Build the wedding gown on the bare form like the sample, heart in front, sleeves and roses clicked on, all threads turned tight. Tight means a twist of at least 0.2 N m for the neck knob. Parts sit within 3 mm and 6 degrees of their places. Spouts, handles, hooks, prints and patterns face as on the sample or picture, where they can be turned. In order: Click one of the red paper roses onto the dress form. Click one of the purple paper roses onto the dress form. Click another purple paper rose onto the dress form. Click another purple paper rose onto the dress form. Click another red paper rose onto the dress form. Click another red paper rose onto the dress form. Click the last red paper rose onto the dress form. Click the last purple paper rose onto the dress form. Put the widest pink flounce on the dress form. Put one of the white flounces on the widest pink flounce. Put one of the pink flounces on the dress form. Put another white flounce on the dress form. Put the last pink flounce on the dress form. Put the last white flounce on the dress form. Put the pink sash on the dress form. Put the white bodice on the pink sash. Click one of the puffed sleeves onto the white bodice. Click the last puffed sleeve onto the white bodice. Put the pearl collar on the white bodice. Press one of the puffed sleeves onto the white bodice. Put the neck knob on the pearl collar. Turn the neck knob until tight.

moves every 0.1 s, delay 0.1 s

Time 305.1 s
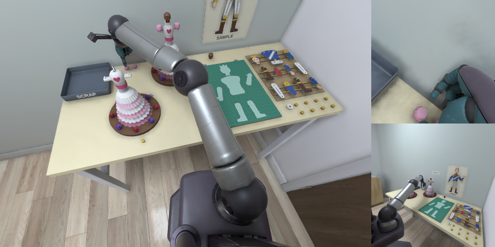C559 R425626412491599496464500593024t515520624i515574625m506543574r490540566l478539559e506576326

R501520499e503508506
R500519499t500504500i500496500e502508506
R500515499
R500509499t500504500i500496500
Rt500503500i500496500
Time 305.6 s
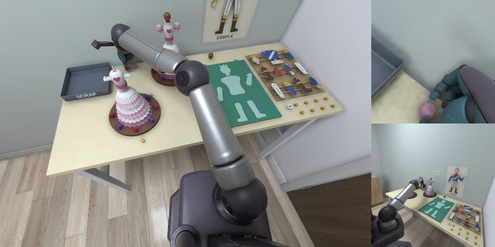C559 R425633412491600496464500593019t515523624i515571625m506543574r490540566l478539559e507578327

Rt500503500
Rt500503500i500496500
Rt500503500i500496500
R501499499t500504500i500496500
Ri500496500
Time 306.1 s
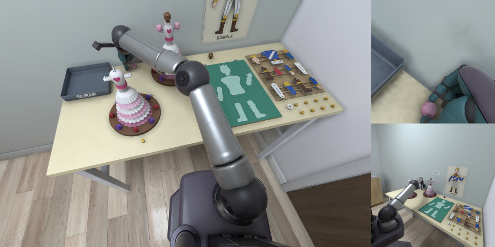C559 R425634412491600496464500593012t515527624i516566625m506543574r490540566l478539559e507578328

Rt499500500i499500500
Rt500504499i500496499m500500499r500500499
Rt501508498i501491498m500500497r500500497l501501498
Rt501509497i501490497
R501493497t501510498m500500497r500500497l501501497
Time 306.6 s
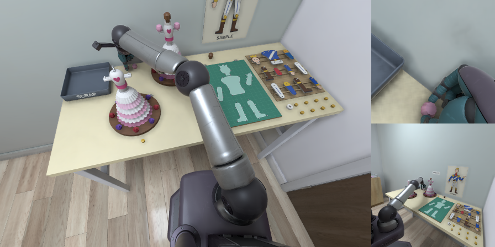C559 R425634412491600496464500593010t515529624i515564625m506543572r490540564l479539558e507579328

R502483493m500500497r500500497
R502471483500499500500m500500497r500500497l500500498
R502463470500498500500m500500497r500500497l500500498
R503458459500496500500
R503457451500496500500m500500497r500501497l500501498
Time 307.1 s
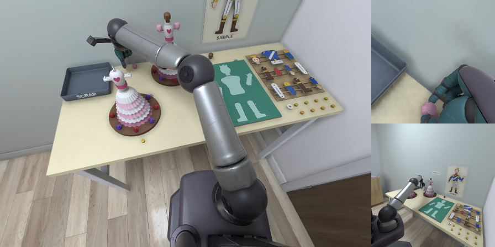C559 R425625405491600496463500593009t515529624i515564625m506544568r490540560l479540554e509572325

R504457447500496500500
R504458446500496500500m500500497l500501498
R505458445500496500500
R505458445499496500500m500501498r499501499l500501498e521467471
R507458446499496500500e521470471
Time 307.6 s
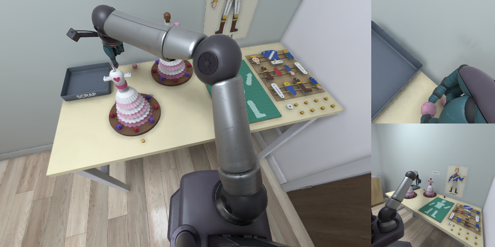C559 R426607383491599496457499590009t515530624i515564625m506544564r490541557l478541552e518553313

R508458447499496500500e520473470
R509457447500496500500r500501499e519474468
R511457447500496500500
R513457447500495499500
R516458448500495499500
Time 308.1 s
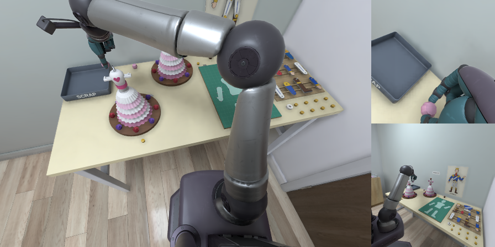C559 R430589361491599496452499588010t515530624i515564625m506545563r490542556l478542551e527541299

R518460449499496499500
R520463451499496500500
R520471458
R518481467500497500500
R513491478
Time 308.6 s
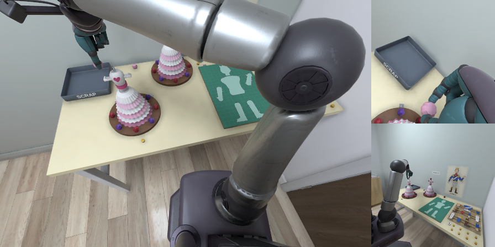C559 R437574341491599495447500585010t515530624i515564625m506545563r490542556l478542551e536532282

hold
R504499495
hold
hold
hold
R501505500t500511497i502489497r500501500
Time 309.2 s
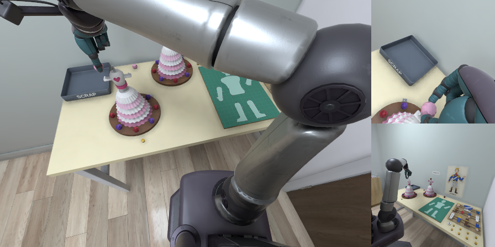C559 R439573337492600495446500584010t515530624i515564625m506545563r490542556l478542551e539530276

R501512500t501515496i503486496
R501517500i503485496
R501517500t502515495
R501514500i501485495
R501511499
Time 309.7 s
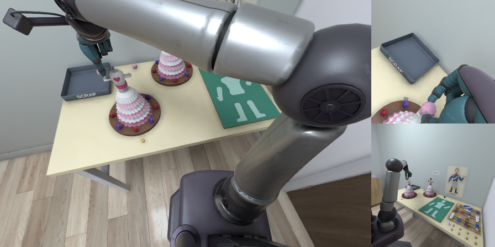C559 R439578338492600495446500584009t515530624i517564625m506545563r490543556l478542551e539530276

R501509499
R501508499
R501507499
R501506499
hold
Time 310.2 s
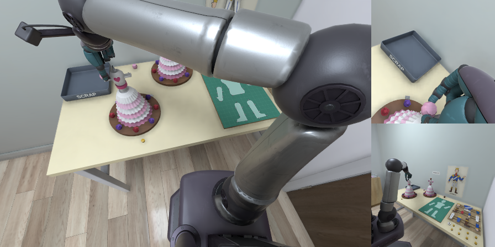C559 R439582338491599495446500584009t515530624i515563625m506544563r490543556l478542551e539530275

hold
hold
R501501500t501508498i501492498
R501498500t500501500i500500501
R501497499t500498500i500502500
R502495499t500497500i500503500
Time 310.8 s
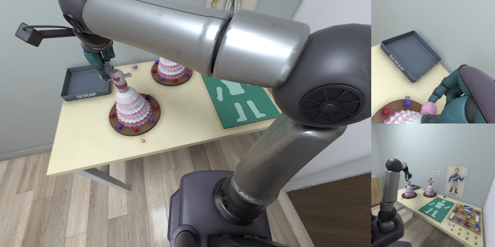C559 R439582338491600495446500584010t515529624i515564625m506544563r490543556l478542551e539530276

R502490499
R502485499t500502500i500497499m500499511r500497510l501497509
R501485499t501509499i501490498m500499510r500497508l501497508
R501489499t500503500i500496500m500500509r500498508l500498507
Rt500503501i500498501
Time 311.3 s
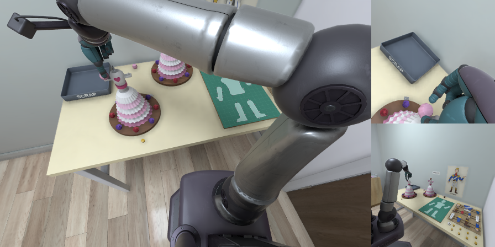C559 R439578338492600495446500584008t515530624i515563625m506543571r490540563l479539557e539530275

Rt500501501i500499501l500500501
R501500500t500503500i500496500
Rt500505500i501495500
R501501499t500505500i501496500
R501501499t500502500i500498500
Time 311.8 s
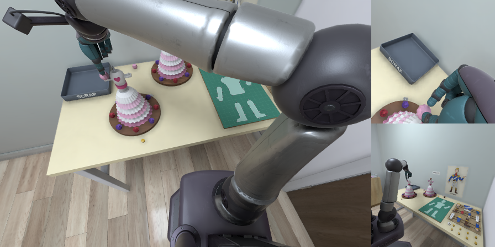C559 R439577338492600495446500584002t515534624i516558625m506544574r490540566l478539559e539530275

Rt501506498i501493498m500500499r500500499l500500499
R501501499t500500499i499500500m499500500r500501500l501500500
R501503499t500505499i501495499m500500499r500500499l500500499
R501506499t501509497i502492497m500500497r500500497l500501498
R501507499t501513495i502487494r500500497l501500497
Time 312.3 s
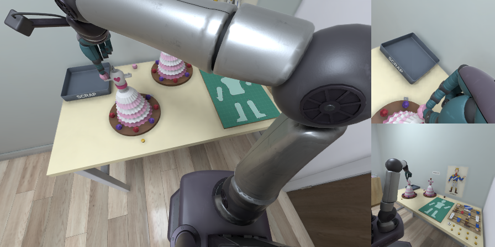C559 R439578338492600495446500584000t515539623i516554625m506544574r490540566l479539559e539530275

R501509499t501507498i501493497m500500497r500500497l501501497
R501512500t500504499i500496498m500500497r500500497
R502514500m500500497l500501498
R502514500r500501498
hold
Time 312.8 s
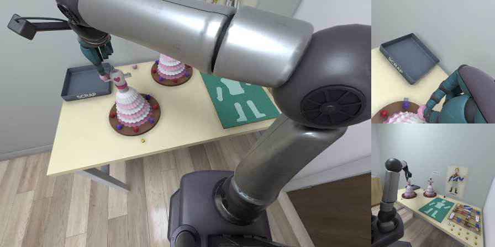C559 R439578338491599496446499584000t515540623i516554624m506544569r490540561l479540555e538530275

Rr500501500
Ri501495499
hold
Rl500500501
R501510499
R501504499
R501501499
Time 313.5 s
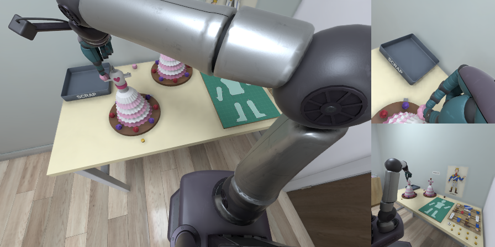C559 R439578338490599496446498584000t516540623i517554625m506544568r490541560l479541555e538530275

R501499499
R501497499l500500499
R502494499
R501489501t500502499i500498499
R500483505t500492501i499507501m500500502r500500502l500500502e499502510
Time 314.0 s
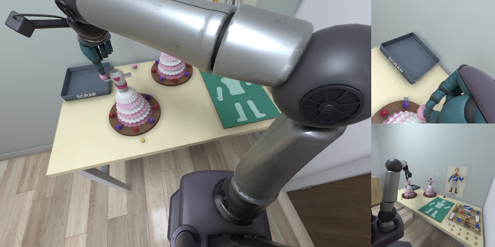C559 R439578338492600495446500584000t515541623i517553625m506544568r490541560l478541555e539530275

R497484516500501500500t500483501i499517501m500498504r500499505l500500503e496505521
R494491530500504500500t500481501i499519501m500498504l501499505e490509532
R492502543500506500500i499514500m500499503r500499503
R492514553500507500500
R494524558500508500500m500501501r500500501
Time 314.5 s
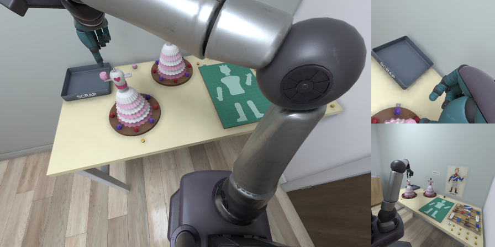C559 R437573346492600495449500586019t515523624i516571626m506542572r490540565l479540559e536533284

R497531559500508500500m500501501
R499535557500508501500m500501501
R501538556501508501500m500501501
R501539554501508501500
R502541553501509500500
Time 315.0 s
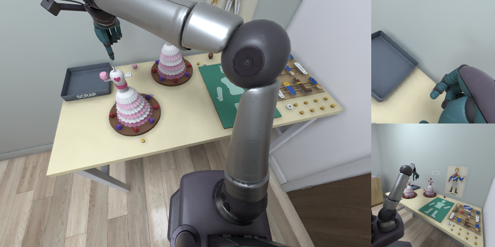C559 R436586371491599495459501591023t515520624i515573625m506543574r490540566l479539560e528541300

R502542552501509500500e483529533
R502543552501509500500e482531533
R502544552501508500500
R501544551500508500500
R500545548500508500500
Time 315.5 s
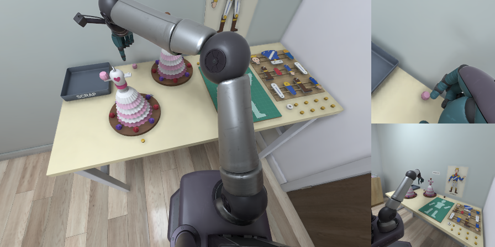C559 R436604394490599497471500596023t515520624i515573625m506544574r490540566l479539560e521553314

R499544547501508500500
R497539539501507500500
R497532528501506500500
R498522516
R500511507
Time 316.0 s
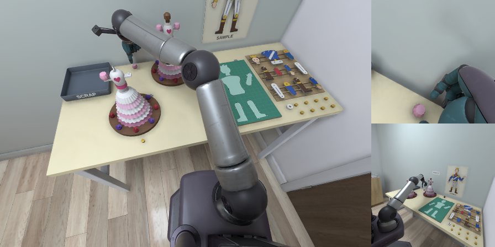C559 R435622413491600497482501598023t515520624i515573625m506544574r490540566l479539560e511569324

hold
hold
hold
R501508499
R501516499
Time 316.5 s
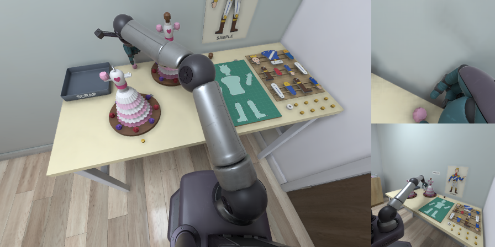C559 R435625415490600498483500599023t515520624i515573625m506544574r490540566l479539560e510572325

R502522499
R501521499t500505500i500495500
R501516498
R501509499i500495500
R501504499t500504500i500495500
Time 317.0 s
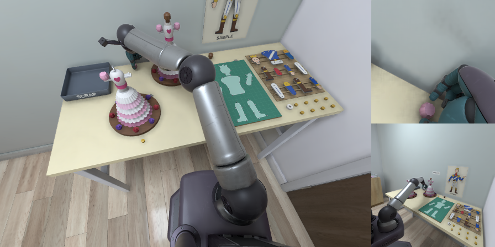C559 R435633415490600498483500599017t515524624i515569625m506544574r490540566l479539560e510573326

Rt500504500i500495500
Rt500504500i500495500
Rt500504500i500495500
Rt500502499i500497499
Rt500506498i501493498m500500499r500500498l500500499
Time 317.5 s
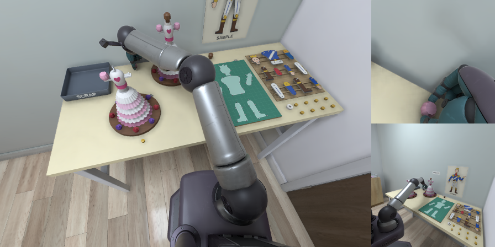C559 R435634415490600498483500599011t515528625i515565626m506544574r490540566l479539560e510573326

Rt500510497i501490497m500500497r500500497l500500497
hold
R502493497m500500497r500500497l501500497
R503483493m500500497r500500497
R506471484m500500497l501500498
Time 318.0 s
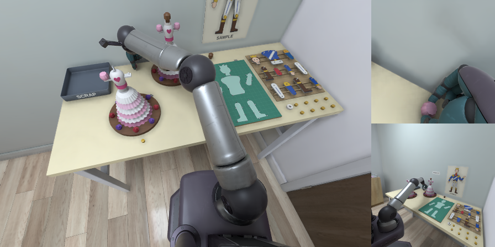C559 R435633414490600498483500599010t515529624i515563625m506544571r491540562l479540556e510573326

R509461473t501509498m500500497r500500497l500500498e518468485
R513455463m500500497l500500498e523460478
R515453456m500500497r499500497l500500498
R517454453
R517455451m500500497r500501498l500501498
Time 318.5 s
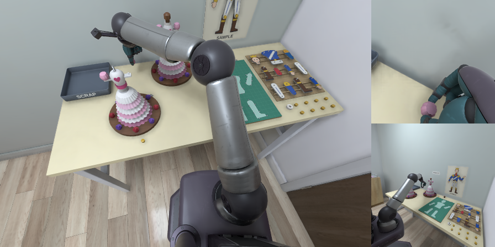C559 R439617402490600499483500599010t515529624i515563625m507544566r490540558l479540553e517559318

R519456451
R519457451
R520457451m500501499r499501499l500501499
R520457451
R520458450
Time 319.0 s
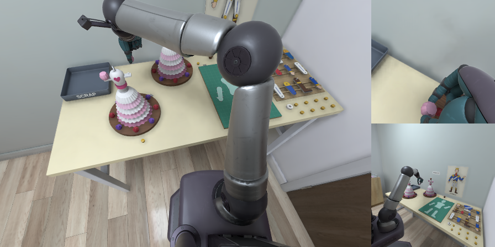C559 R447598381490599499483499599010t515529624i515563625m507545563r490541557l478541551e528542301

R519458449t500509498r500502499
R518459448
R517461447
R514464446
R511467446
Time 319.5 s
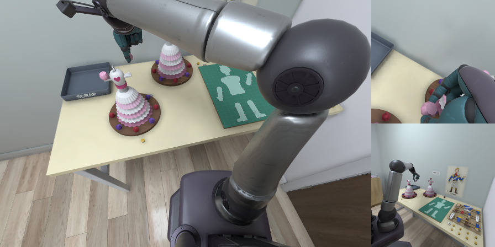C559 R455580357490600499483500599010t515529624i515563625m507545563r490543556l478541551e537531276

R508475452
R505484461
R504493474
R502497486
hold
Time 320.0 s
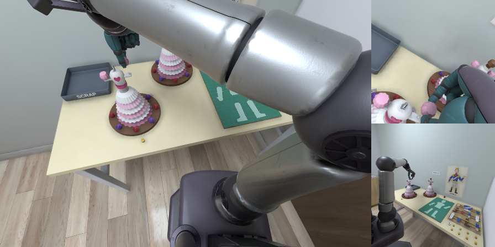C559 R457573343490600499483500599010t515529624i515563625m507545563r490543556l478541551e540529264

hold
hold
R501506500t501511497i502490497
R501513500t501514496i502486495
R501518500t501515496i503485495
R501517500
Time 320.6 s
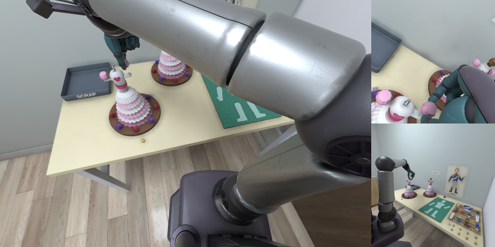C559 R457575342491600498483500599010t515529624i515563625m507545563r490543556l478541551e540529263

R502514499t501516496
R501511499
R501508499
R501506500
R501504500
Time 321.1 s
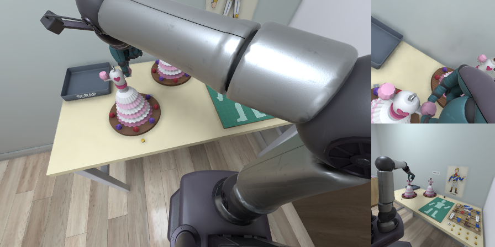C559 R457581342491600498483500599010t515529624i516563625m507545563r490543556l478541551e540529263

hold
R500502500
hold
hold
hold
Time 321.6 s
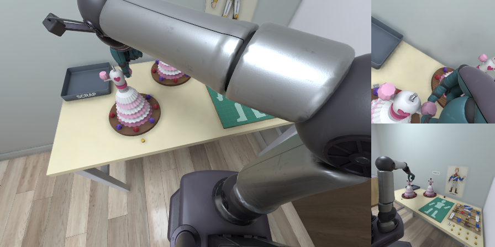C559 R456582343490600498483500599010t515529624i516563625m507545563r490543556l478541551e540529263

R501501499t502512497i501489497
Rt501504499i500496499
R501500500t500499500i500501500
R501498500t500497500i501503500
R501491499t500496500i501503500
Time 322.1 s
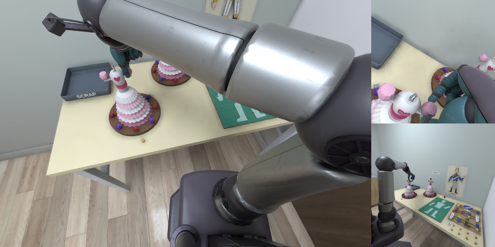C559 R456582343490600498483500599012t515528624i516565625m507545563r490543556l478541551e540529263

R501484499t501503500i499498500m499499511r500497510l501498509
R501482498t501510498i500491498m500499510r500497509l501498507
R501487499t502516496i501486496m500500504r500499504l500499503
Rt500503500i500497500m500500503r500500503l500500502
Rt499498502i499502502
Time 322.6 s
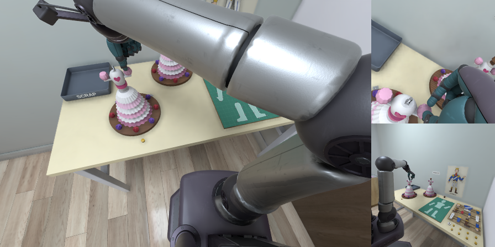C559 R457577343490600498483500599000t516537622i517556623m507544571r490540563l479540557e540529263

R501500499t499496502i499503502
Rt500501501i500498501
R502501499t500505500i500496500m500500501
R502501500t500505499i500496499m500501500
R501501500t500503500i500498500m500500501
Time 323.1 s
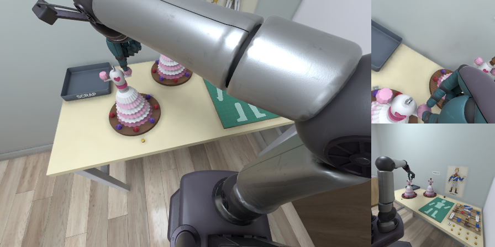C559 R457577342490600498483500599000t515537624i516557625m506543574r490540566l479539559e540529263

R501501500t500504499i501495499m500500499
R501504499t501509497i502490497m500500497r500500497l500500498
R501506499t500502499i500498499m500500499r500501500l500499500
R501508499t500498501i500503501m500500501r500500501l500500501
R500511499i499503501
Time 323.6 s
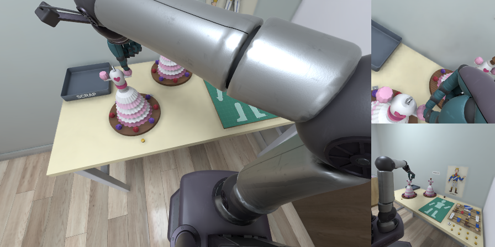C559 R457578343490600499483500599000t515540623i517553625m506544573r490540565l478539559e540529263

R501513499t500498501i499503501
R501516500i499503501
R501516500
Rt499497502
Rt499496502
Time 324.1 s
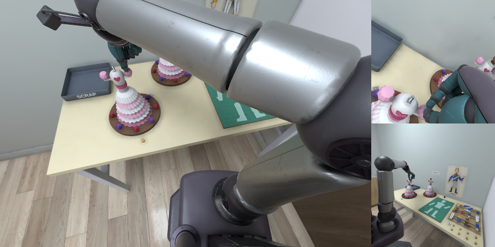C559 R456579343490599499483499599000t515540624i516555626m506544574r490540566l478539560e540529263

hold
R501515501
Rt500494501
R501511501
R501505501
R501501501t499494502
R501499500t499494502
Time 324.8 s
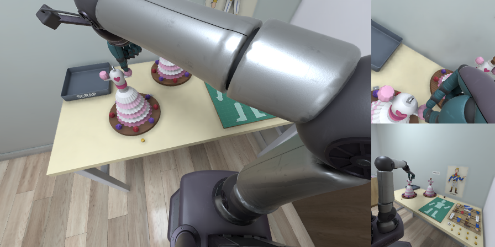C559 R456578343490599499483499599000t515539624i516555625m506544574r490540566l478539560e540529263

R501497500t499494502
R501495499
R504492500t499484500i499510499
R509488503t500476499i499517499
R521489508500501500500t500486499
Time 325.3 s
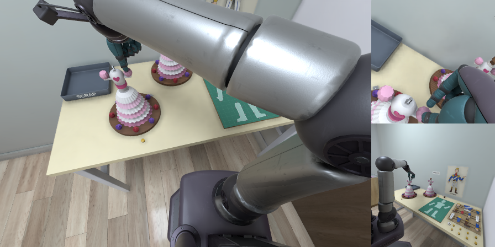C559 R457577343490600498483500599005t514532626i516558626m506544574r490540566l478539560e540529263

R535496514500503500500t501496499
R548504519500505500500t500503499i500502500
R557512522500506500500
R562516522500506499500t500502500
R565519520500506499500
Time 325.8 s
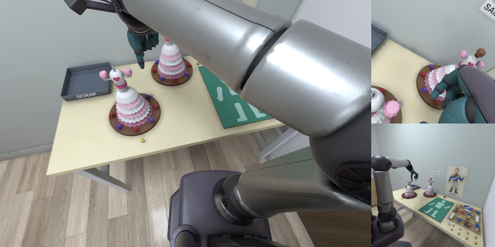C559 R471576349491600498487500599024t515519624i515573625m506544574r490540566l478539560e541528256

R566520518500506499500
R566521516501506499500
R566522514501506499500
R566522512501506499500
R567523510500506499500
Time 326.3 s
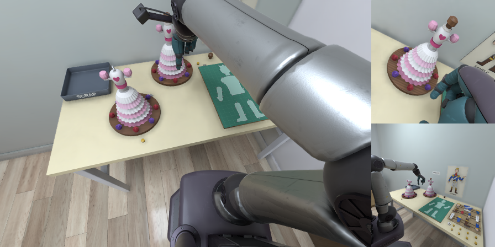C559 R499585357492600500496500600023t515521624i515573625m506544574r490540566l478539560e541529248

R567523508500506499500
R567523506500506499500
R566523503500506499500
R567523501500506499500
R567524498500506499500
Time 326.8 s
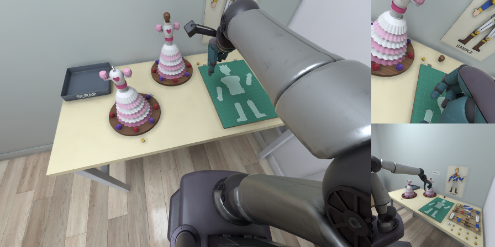C559 R527595360493600500505500600023t515521624i515573625m506544574r490540566l478539560e539529246

R567523496500506499500
R567523494500506499500
R567522493500506499500
R567522491500506499500
R566522489500506499500
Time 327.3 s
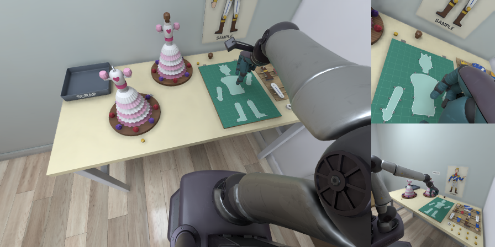C559 R555605359494600501513500599023t515521624i515573625m506544574r490540566l478539560e539529248

R566521488500506498500
R566521487500506498500
R566521486500506499500
R567521486500506499500
R567521486500506499500
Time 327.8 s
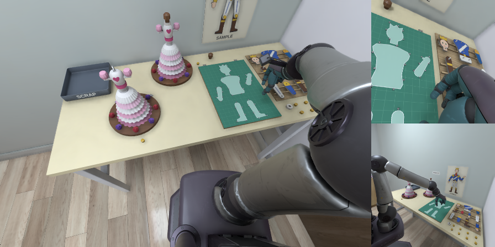C559 R583614354495600501522500598023t515521624i515573625m506544574r490540566l478539560e541528257

R565520487500506498500e521503530
R563520489500506499500e526504529
R555519491500505499500
R543518494500504499500
R527513497500503499500
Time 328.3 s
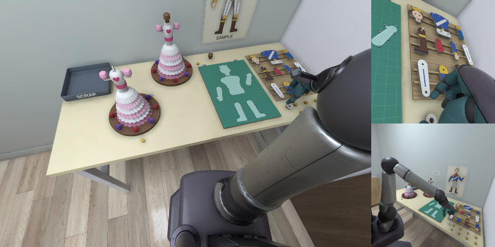C559 R610623349496600501530500595023t515521624i515573625m506544574r490540566l478539560e550530269

R513507498
R505502499
hold
hold
hold
hold
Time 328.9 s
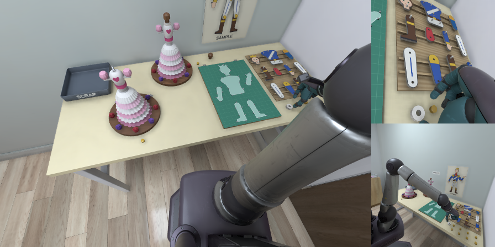C559 R617627349497600501533500594023t515521624i515573625m506544574r490540566l478539560e554531273

hold
R498500500
hold
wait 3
R499507499
R499515498
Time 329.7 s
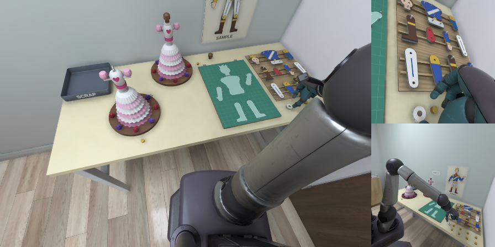C559 R617627349497600501533500594023t515521624i515573625m506544574r490540566l478539560e553531273

R499520498
R500520498t500505500i500496500
R500515499
R500510499t500505500i500496500
Rt500504500i500496500
